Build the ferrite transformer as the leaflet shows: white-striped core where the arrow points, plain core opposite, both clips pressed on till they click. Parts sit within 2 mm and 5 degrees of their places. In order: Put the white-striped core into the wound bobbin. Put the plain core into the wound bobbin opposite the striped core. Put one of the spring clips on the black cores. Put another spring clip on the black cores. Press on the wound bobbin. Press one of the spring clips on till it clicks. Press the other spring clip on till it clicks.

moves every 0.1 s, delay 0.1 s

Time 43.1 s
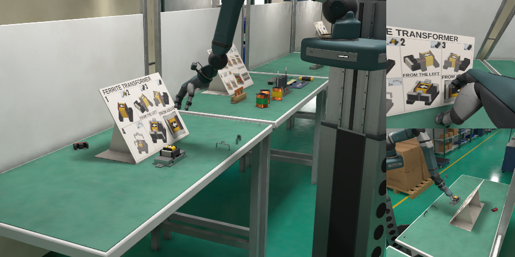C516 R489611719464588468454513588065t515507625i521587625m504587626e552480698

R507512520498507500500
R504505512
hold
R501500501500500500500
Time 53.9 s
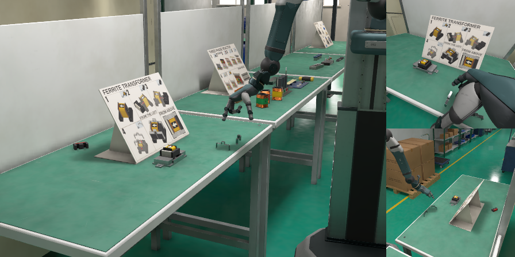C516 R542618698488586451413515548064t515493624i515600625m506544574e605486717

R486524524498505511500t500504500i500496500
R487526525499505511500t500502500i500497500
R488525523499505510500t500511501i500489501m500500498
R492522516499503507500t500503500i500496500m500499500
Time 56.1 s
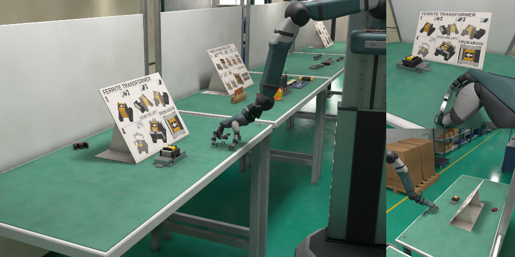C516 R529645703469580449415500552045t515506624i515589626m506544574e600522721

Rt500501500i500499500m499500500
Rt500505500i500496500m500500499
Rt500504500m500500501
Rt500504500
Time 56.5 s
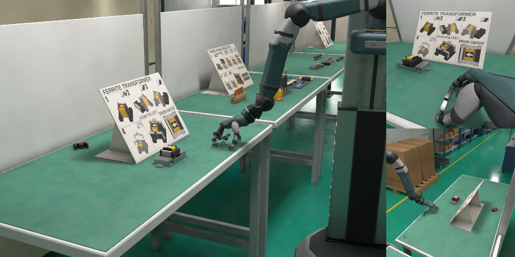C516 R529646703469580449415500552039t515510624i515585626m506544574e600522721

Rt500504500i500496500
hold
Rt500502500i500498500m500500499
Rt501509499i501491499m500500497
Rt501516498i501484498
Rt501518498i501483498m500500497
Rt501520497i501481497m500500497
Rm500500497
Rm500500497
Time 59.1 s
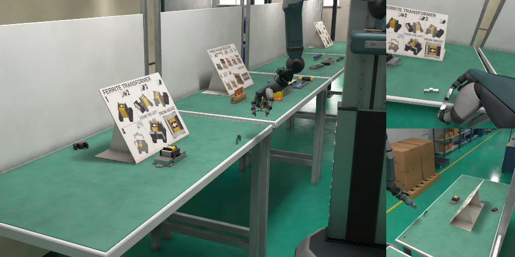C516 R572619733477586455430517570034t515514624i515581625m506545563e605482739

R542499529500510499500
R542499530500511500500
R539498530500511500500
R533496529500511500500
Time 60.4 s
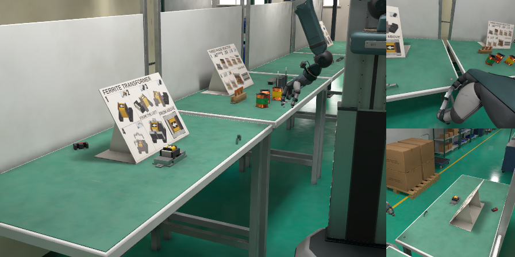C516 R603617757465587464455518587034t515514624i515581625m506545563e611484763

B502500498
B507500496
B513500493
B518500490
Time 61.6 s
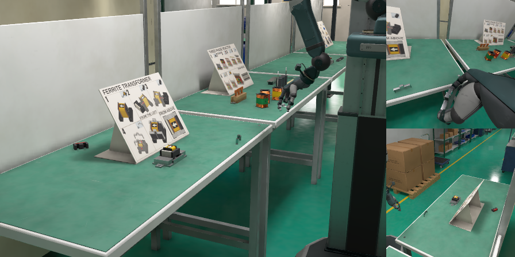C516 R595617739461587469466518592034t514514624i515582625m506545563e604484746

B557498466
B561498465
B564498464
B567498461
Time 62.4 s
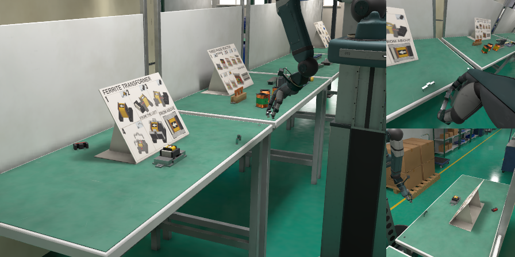C516 R575616710455587478487518598034t514514624i515582625m506545563e587484715

R500500500500501500500 B576497456
Rt503520497 B576497455
R500500501500500500500 B577497455
B577496455
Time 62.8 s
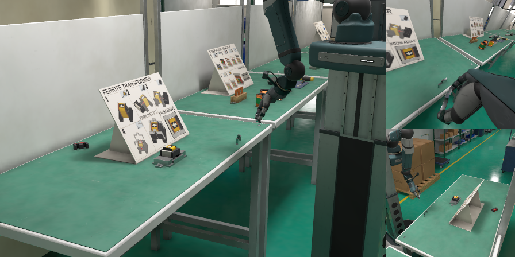C516 R561616695453587484501518598034t514514624i515582625m506545563e573484699

B577496455
B576497457
B575497459
B574497457
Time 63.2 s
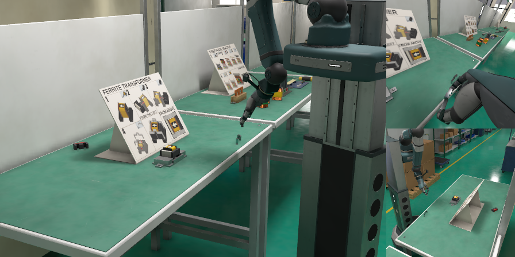C516 R544616682451587491513518597034t515514624i515582625m506545563e556484684

B573497457
B571497459
R500500500 B568497460
B566497462
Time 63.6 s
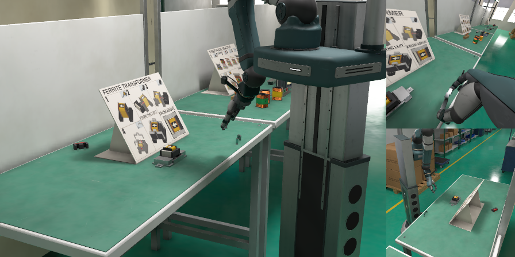C516 R527616672450587497526518595034t515514624i515582625m506545563e539484672

B563497465
B560498467
B556498469
B552498470
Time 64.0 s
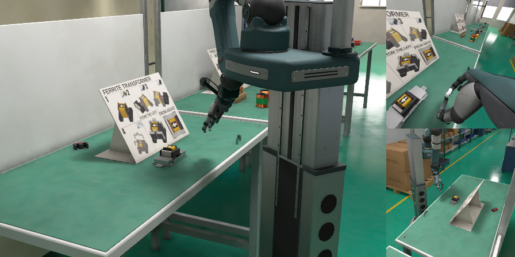C516 R511616665450587502535518592034t515514624i515582625m506545563e523484664

B549498471
B545498475
B540499478
R500500500 B535499482
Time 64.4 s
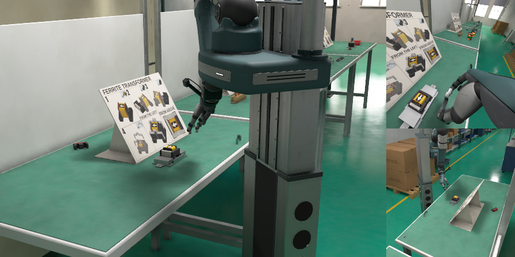C516 R499616661451587507543518588034t515514624i515582625m506545563e510484658

B531499484
R500500500 B527499486
B521499490
B516499493
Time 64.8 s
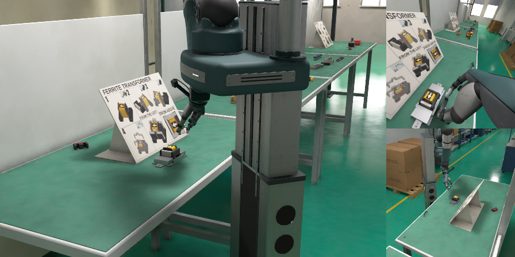C516 R490617659451587509548518586034t515514624i515582625m506545563e501484656

B511499495
B506499497
hold
hold
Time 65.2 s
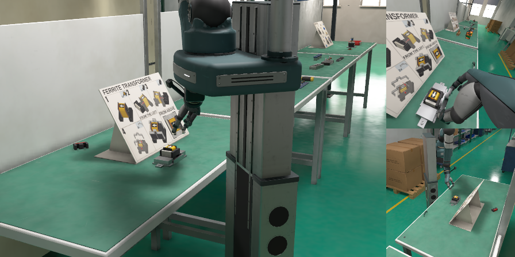C516 R487617658451587509548518586034t515514624i515582625m506545563e497484654

hold
hold
hold
hold
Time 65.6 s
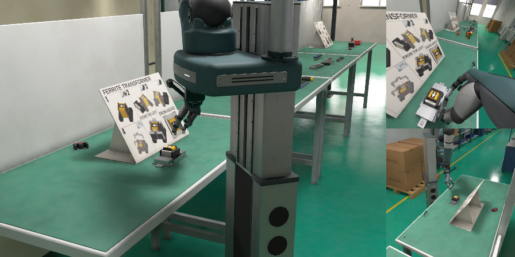C516 R488617658451587509549518586034t515514624i515582625m506545563e497484654

hold
R499502503503500500500 B500500500
R497504506506499501500
R495507509510499501500
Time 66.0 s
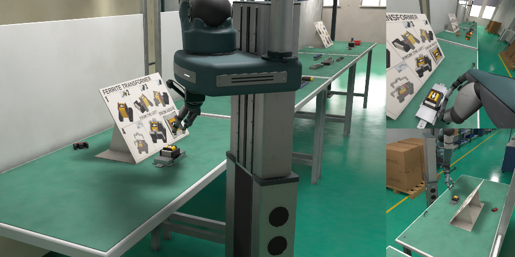C516 R488617659451586512548516586034t515514624i515582625m506545563e497485655

R494508512513498502500
R493511513515498502500
R493515513515498502500
R496520509510499502500
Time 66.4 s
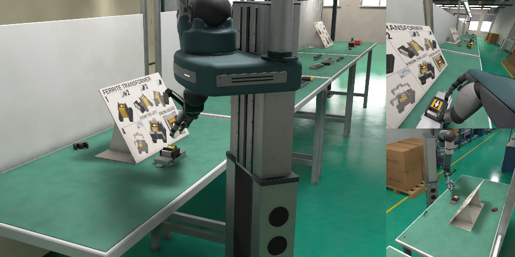C516 R485621665448582526545501589034t515514624i515582625m506545563e495496658

R498523504505500501500
R500521501
R500517500501500500500
R500513500
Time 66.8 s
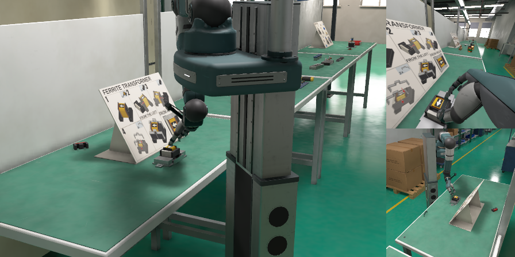C516 R484630667447579531545495589034t515514624i515582625m506545563e494510659

R500509500
hold
hold
hold
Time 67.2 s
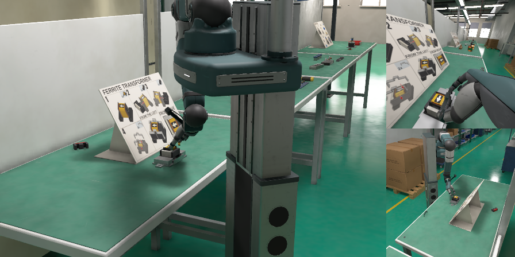C516 R484633667447579531545495589034t515514624i515582625m506545563e494514659

hold
hold
R500500500
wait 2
R500501500
R500503500
R500505499
R500505499
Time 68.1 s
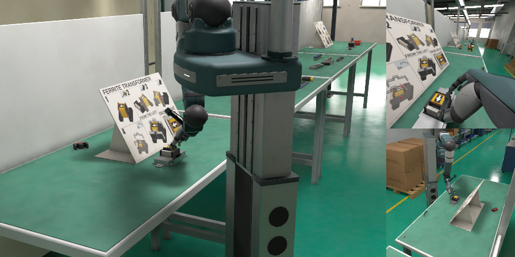C516 R484634667447579531545495589034t515514624i515582625m506545563e494515659

R500504500
R501503502499500499500
R501503502
R500503501
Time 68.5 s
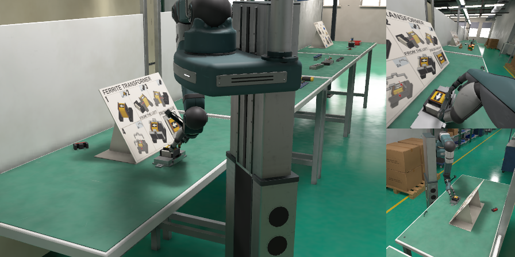C516 R484635667448579531545495589034t515514624i515582625m506545563e494516659

R500503500498500500500
R500503501496500500500
R500503501496500499500
R500503501496500500500
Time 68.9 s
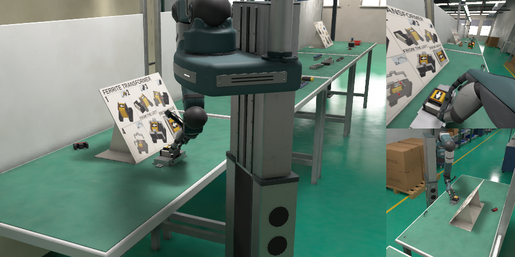C516 R484637667448581528545498589034t515514624i515582625m506545563e495516659

R500503500
R500504500499500500500t500520497
R500505499
R500505499
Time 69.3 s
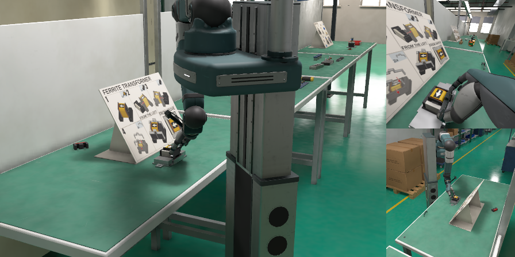C516 R484638667448581526545500589034t514514624i515582625m506545563e494515659

R500503500
hold
hold
hold
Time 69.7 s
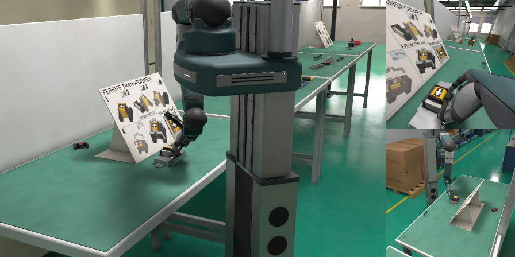C516 R484640667448581526545500589034t514515624i515582626m506545563e494517659

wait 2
Rt501510499i501490499
Rt500499500i500499500
Rt500498500i500502500
Rt500496500i500504500
Rt500491500i500507500m500499503
Rm500500506
Rt501495500i500502500m500500506
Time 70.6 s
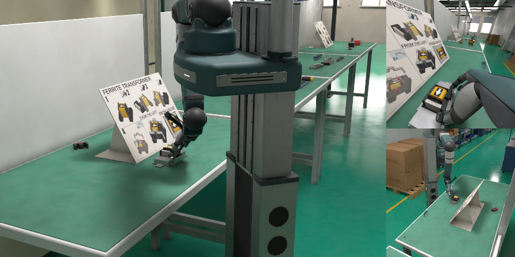C516 R484640667448582526545500589044t514508624i515589626m506544564e494517659

Ri500499500m500500506
Rm500499505
Rm500499504
Rm500500503
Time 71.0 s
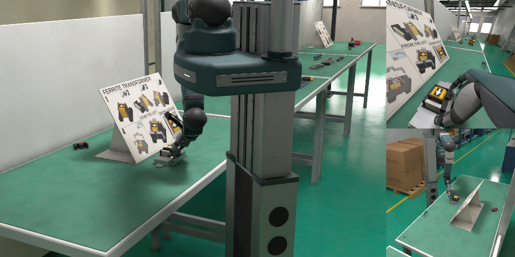C516 R484640667448582526545500589047t515505624i515589626m506544572e494517659

hold
hold
R500492500t500495500i500505500
R500482501
R499472503499500500500
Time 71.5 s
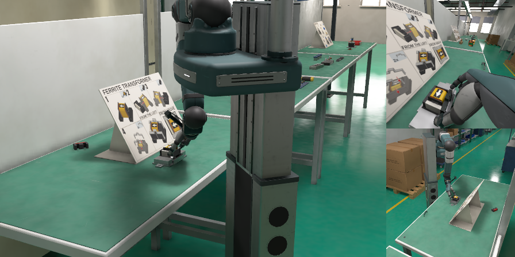C516 R484637667448582526545500589050t515502625i515592626m506544574e494515659

R496466507497500500500
R491467517492500500500
R485471527489500500500
R483476530488500500500
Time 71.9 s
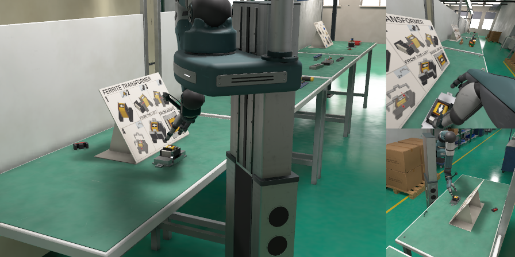C516 R482624672448583520545507589054t515500624i515594626m506544574e494498658

R484480528488500499500
R488484522490500499500
R491488516493500499500
R495494508
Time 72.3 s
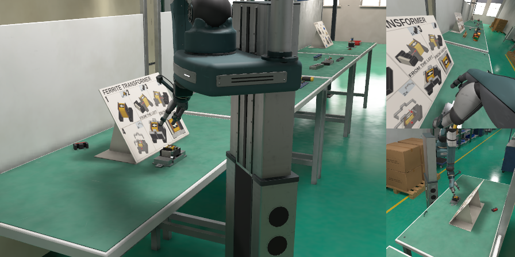C516 R476617682448585507546520587054t515500624i515594626m506544574e492480652

R498498503
hold
hold
hold
B495500501
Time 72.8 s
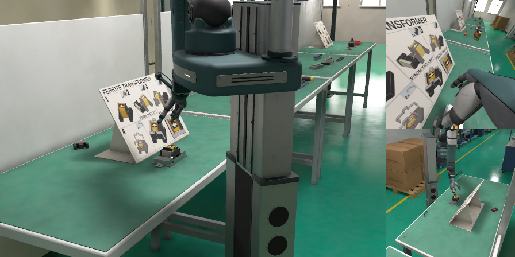C516 R475616684449586505545522586054t515500624i515594626m506544574e492478651

B486500503
B475500505
B466500506
B456500507
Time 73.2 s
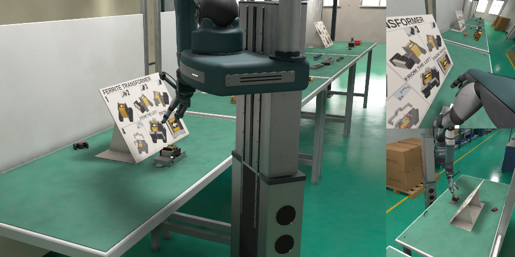C516 R480616685449586505544522587054t515500624i515594626m506544574e496478652

B449500509
B442500512
B437499514
B432499515
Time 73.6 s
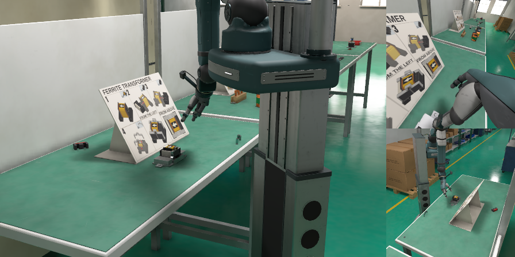C516 R498616691449586503542522588054t515500624i515594626m506544574e514478658

B431499514
B429499514
B431499514
B433499514
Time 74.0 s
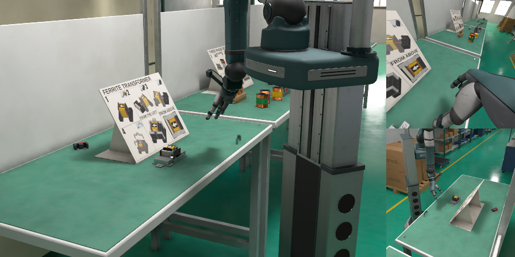C516 R521616698448586501538522590054t515500624i515594626m506544574e538478666

B437499513
B442499512
B450500510
B458500508
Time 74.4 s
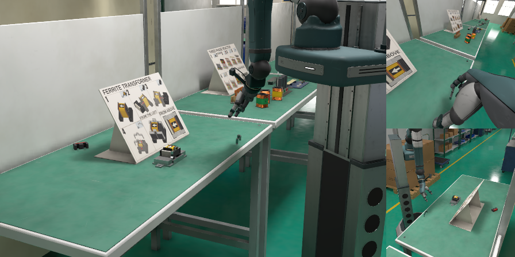C516 R542616706448586499534522591054t515500624i515594626m506544574e560478675

B466500507
B476500506
B487500503
hold
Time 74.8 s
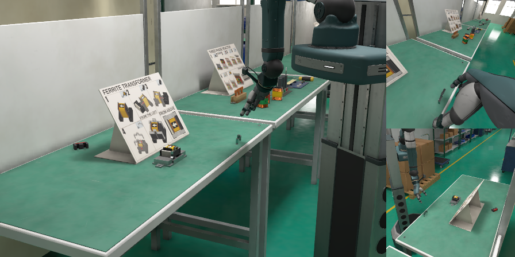C516 R552616711448586498533522592054t515500624i515594626m506544574e573478680

hold
hold
hold
hold
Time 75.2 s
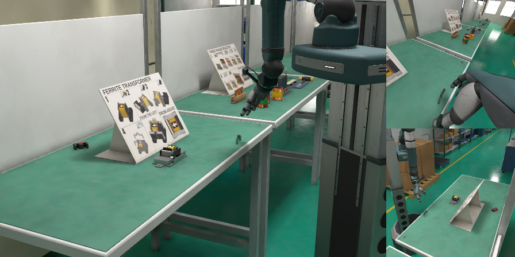C516 R552616710448586498533522592054t515500624i515594626m506544574e574478681

hold
hold
R502506504503501501500
R504513509506501502500
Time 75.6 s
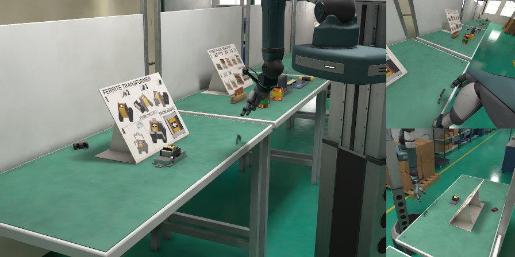C516 R552616711448586498533521592054t515500624i515594626m506544574e574478681

R506520513510502503500
R507525516513503504500
R508527517513503505500
R509526516512503504500
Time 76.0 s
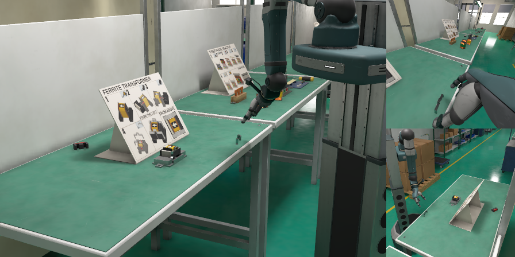C516 R554625717444582512534509593054t515500624i515594626m506544574e574490686

R507524511509502502500
R504520505505501501500
R502512502
hold
